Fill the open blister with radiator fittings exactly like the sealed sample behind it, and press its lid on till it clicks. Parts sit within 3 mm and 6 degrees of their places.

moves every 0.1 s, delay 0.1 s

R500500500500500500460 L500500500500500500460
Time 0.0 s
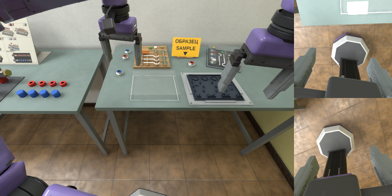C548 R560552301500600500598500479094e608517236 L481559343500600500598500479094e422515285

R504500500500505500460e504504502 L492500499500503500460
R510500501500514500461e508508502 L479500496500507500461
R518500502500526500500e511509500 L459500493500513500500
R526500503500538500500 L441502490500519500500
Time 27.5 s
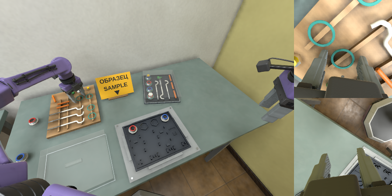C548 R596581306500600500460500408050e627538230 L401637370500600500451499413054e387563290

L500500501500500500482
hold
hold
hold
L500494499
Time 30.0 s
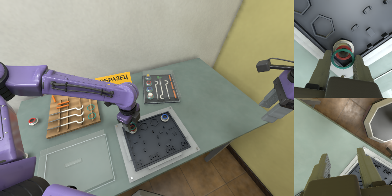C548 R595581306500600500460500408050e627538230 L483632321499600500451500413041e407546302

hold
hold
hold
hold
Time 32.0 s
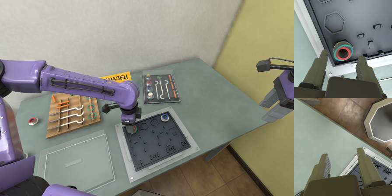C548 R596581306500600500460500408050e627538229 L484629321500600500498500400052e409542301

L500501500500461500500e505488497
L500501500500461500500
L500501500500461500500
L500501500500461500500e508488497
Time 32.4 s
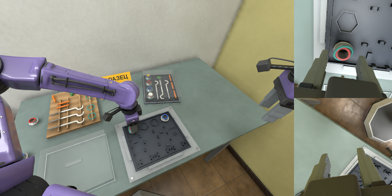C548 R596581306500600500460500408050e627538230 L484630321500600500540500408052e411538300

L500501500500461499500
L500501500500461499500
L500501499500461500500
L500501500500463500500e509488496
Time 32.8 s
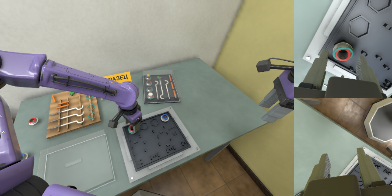C548 R596581306500600500460500408050e627538230 L484630321500600500575500434052e414534299

L499504500500470500500
L500509500500478500500
L499514500500487500500
L500517500
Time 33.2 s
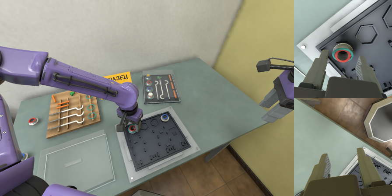C548 R596581306500600500460500408050e627538230 L484632321500600500592500461052e417531298

L500513500
hold
hold
hold
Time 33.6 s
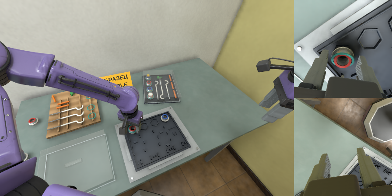C548 R596581306500600500460500408050e627538229 L484636321500600500594500465052e419531300

hold
L500501500
L500501500500500500486
hold
L500501500
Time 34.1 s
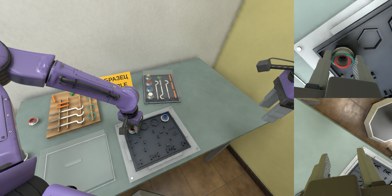C548 R596581306500600500460500408050e627538230 L484636321500600500594500465041e419532300

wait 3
L500501501
L500502501
L500504501
L500505501
L500506500
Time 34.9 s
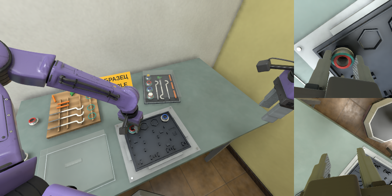C548 R596581306500600500460500408050e627538230 L484636321500600500594500465041e420532300

L500506500
hold
hold
hold
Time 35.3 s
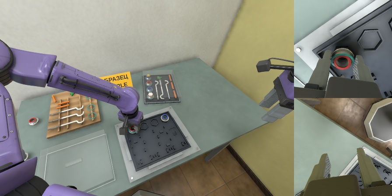C548 R596581306500600500460500408050e627538230 L484637321500600501594500465041e420532300

L500502500
L500499500499500500500
L500498500493500503500
L499497500486500506500e508510510
L500497500480500508500
L500497500478500508500
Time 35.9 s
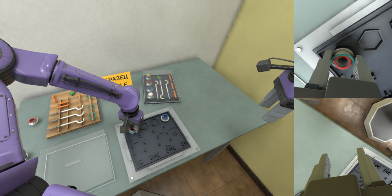C548 R596581306500600500460500408050e627538230 L484636321498600495594501465041e421533301

L501498500483500506500
hold
hold
hold
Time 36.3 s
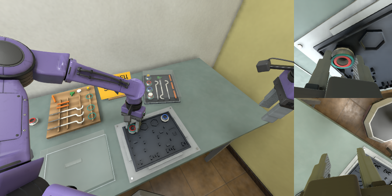C548 R596581306500600500460500408050e627538229 L484636321490596475594500465041e425537305

hold
hold
L500502500
L500503499
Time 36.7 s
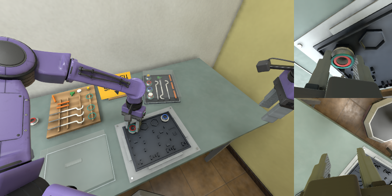C548 R596581306500600500460500408050e627538229 L484636321490596475594500465041e426537305

L500505499
L500505499
L500504500
hold
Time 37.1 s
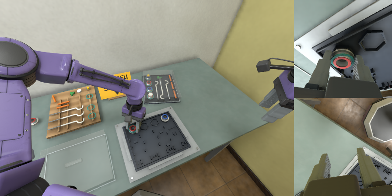C548 R596581306500600500460500408050e627538230 L484637321490596475594500465041e426537306

hold
hold
L500501500500500500510
L500501500500500500506
hold
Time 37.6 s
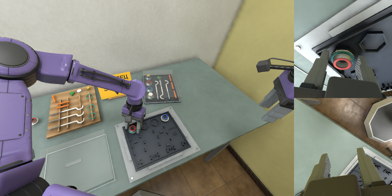C548 R596581306500600500460500408050e627538230 L484638321490596475594500465051e426538306

hold
L500493499
L499482499
L495473503e488489490
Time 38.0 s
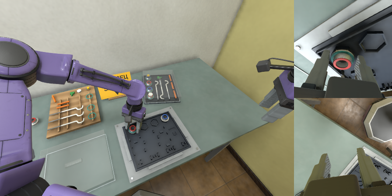C548 R596581306500600500460500408050e627538229 L484637321490596475594500465047e426538306

L488470509501500499500e482490488
L475474520503498499500e473494487
L459482533505497499500e465499485
L446490542506496499507e460505485
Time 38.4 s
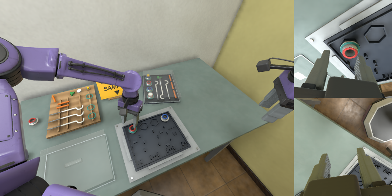C548 R596581306500600500460500408050e627538230 L479628324491597476594500466047e421534302

L437496548507496499500e459510485
L435499551507496498500e461513486
L433500552507495498500e465516487
L433501552507495499500e469517489
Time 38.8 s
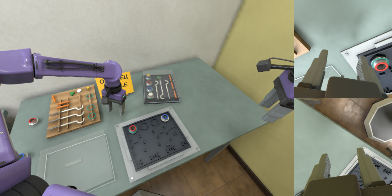C548 R596581306500600500460500408050e627538229 L460626339494598483595500470054e409537297

L433501552508495499500e473518490
L433501552508495499500e478518493
L432501552508495498500e483517495
L433502551507495498500e488518499
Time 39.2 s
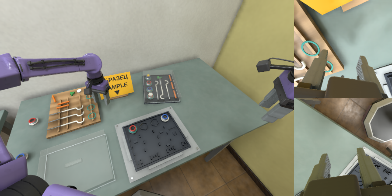C548 R596581306500600500460500408050e627538229 L439626356497600491597500475054e399542294

L436502549507496498500e492518502
L445504543507496499500e496517505
L458507533
L473507521504498500500
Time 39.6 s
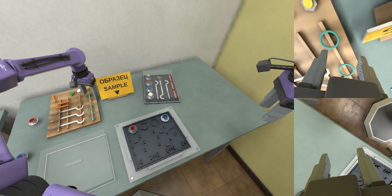C548 R596581306500600500460500408050e627538229 L420627370500600497598499480054e396548294

L486505512
hold
hold
hold
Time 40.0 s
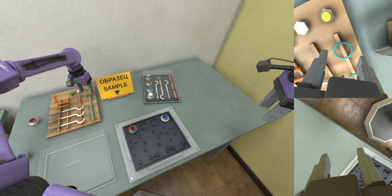C548 R596581306500600500460500408050e627538229 L414629374500600500598500481054e396551296

hold
L501510499
L501519499
L501526498
L500525499
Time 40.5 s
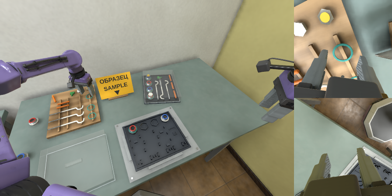C548 R596581306500600500460500408050e627538230 L415632374500600500598500481054e397551296

L500517500
L500509500
hold
hold
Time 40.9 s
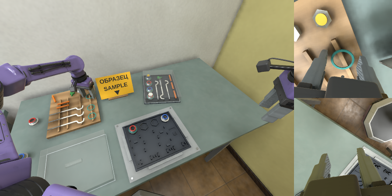C548 R596581306500600500460500408050e627538229 L415638374500600500598500481054e397553297

hold
L500500500500500500484
hold
L500500500
hold
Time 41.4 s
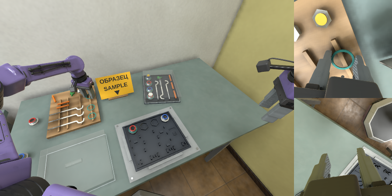C548 R596581306500600500460500408050e627538229 L415638374500600500598500481041e397553297

L500493500500500500497
L500481500
L502467499
L505457497e496486490
L518457493500502500500e498484491
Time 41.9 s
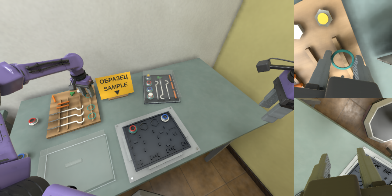C548 R596581306500600500460500408050e627538229 L415633374500600500598500481041e397551296

L538464487500504500500e501483493
L557476480500506500500e507481497
L570487476500506500500e513482502
L576495473499507500500e518483506
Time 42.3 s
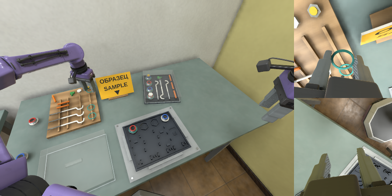C548 R596581306500600500460500408050e627538230 L424621371500600501598500478041e397546294

L579498472499507500500e524484510
L580499472499507500500e528484512
L580500472500507499500e532485513
L580500472500507499500e537486515
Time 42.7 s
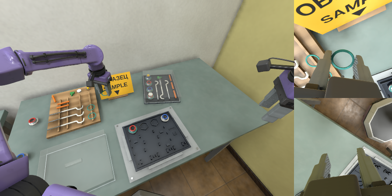C548 R596581306500600500460500408050e627538230 L449620363499600500596501471041e404540296

L580501472500508499500e541487515
L580501472500508499500e545489515
L580501472500508499500e549491514
L581500472500507499500e552493513
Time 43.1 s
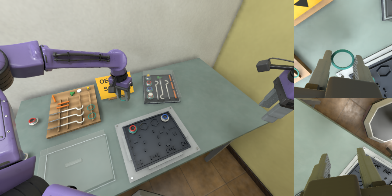C548 R596581306500600500460500408050e627538230 L474620354499600500593501463041e416536301

L580500472499507499500e555495511
L580501472499507499500e557498510
L579504472500507499500e558502508
L573513474500507499500e556509507
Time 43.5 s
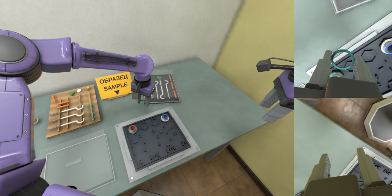C548 R596581306500600500460500408050e627538230 L499620346499600500590500456041e433534305

L563526478500506499500e552516507
L547535484500505499500e541520507
L529536491e528520507
L514528496
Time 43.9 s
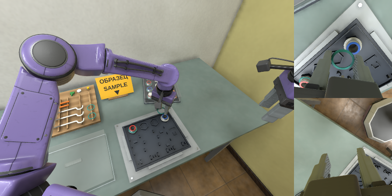C548 R595581306500600500460500408050e627538230 L520626339499600500586500450041e450537308

L505517499
hold
hold
hold
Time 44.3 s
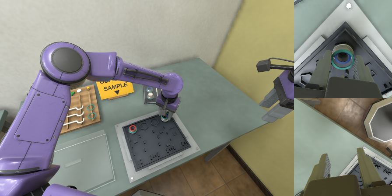C548 R596581306500600500460500408050e627538229 L524633337500600500586500449041e454541309

hold
L499504500
L499509500
L499512500
L500513501
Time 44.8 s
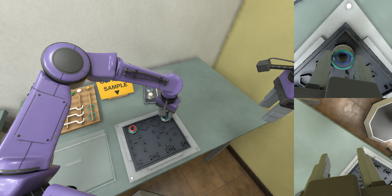C548 R596581306500600500460500408050e627538230 L524634338500600500586500449041e454542309

hold
L500505500
hold
hold
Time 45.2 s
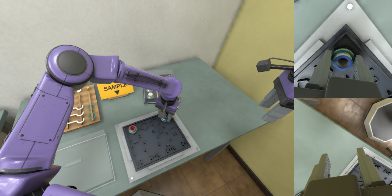C548 R596581306500600500460500408050e627538229 L524637338500600500586500449041e455543309

L500500500
hold
L500500500500500500510
L500500500500500500509
hold
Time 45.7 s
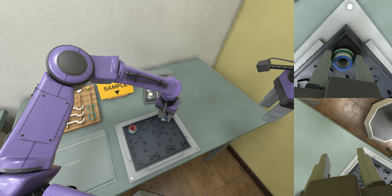C548 R596581306500600500460500408050e627538229 L524638338500600500586500449050e455543310

hold
L500493500
L500481500
L498464500
L493449502e484477491
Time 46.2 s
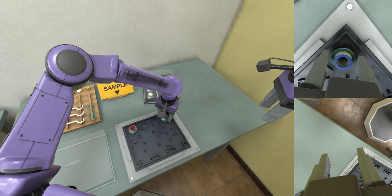C548 R596581306500600500460500408050e627538229 L524636338500600500586500449050e455542309

L483441506e474475490
L468443512500501500500e463477491
L451454519500501500483e454482492
L436471524500502500500e446490493
